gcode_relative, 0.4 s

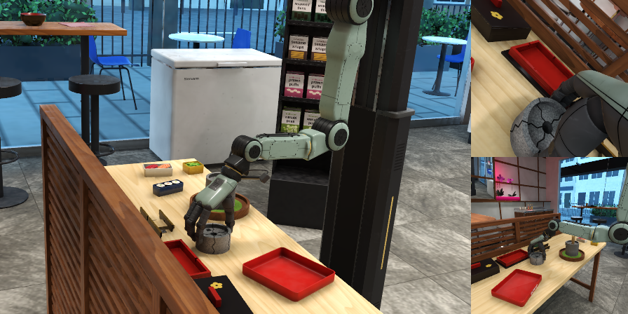R 563 -4 44, 0 1 -100, 100 -1 0, 95, tips 20 -2 149, 27 113 150, 5 112 150, -16 109 145. Camera 1600 1214 805, -64 -70 -31, -75 65 7

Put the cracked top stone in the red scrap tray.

G91 G1 X0.0 Y0.0 Z0.0 A0.0 B0.0 C0.0 S77.5
M100 (thumb) 0.9 24.0 -1.6
M100 (index) -1.1 -15.6 0.4
M100 (middle) -0.1 -10.0 -0.1
M100 (ring) 0.1 -1.1 0.0
